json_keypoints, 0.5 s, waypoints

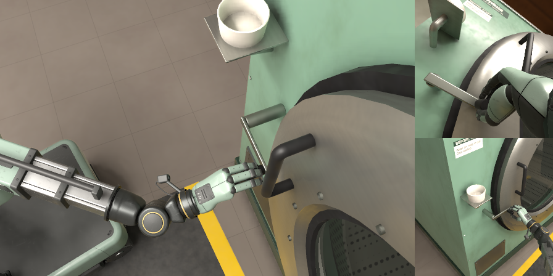R 623 -447 854, 91 -14 -40, 37 -18 91, 21, tips 14 30 123, 21 65 125, 4 66 125, -12 61 122. Camera 386 -681 1733, 21 37 -90, 84 -54 -3
{"arm": {"points": [513.8, -429.2, 901.3, 615.1, -442.8, 835.3, 630.1, -450.2, 872.3], "thumb": [14.2, 30.1, 123.4], "index": [21.3, 65.3, 124.8], "middle": [3.9, 66.1, 124.8], "ring": [-12.3, 61.3, 121.8]}}

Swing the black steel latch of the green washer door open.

{"arm": {"points": [518.2, -432.2, 845.3, 625.9, -425.8, 791.3, 633.8, -440.1, 811.6], "thumb": [17.3, 39.2, 121.3], "index": [20.9, 58.9, 123.0], "middle": [3.9, 61.5, 123.1], "ring": [-12.4, 61.2, 121.8]}}
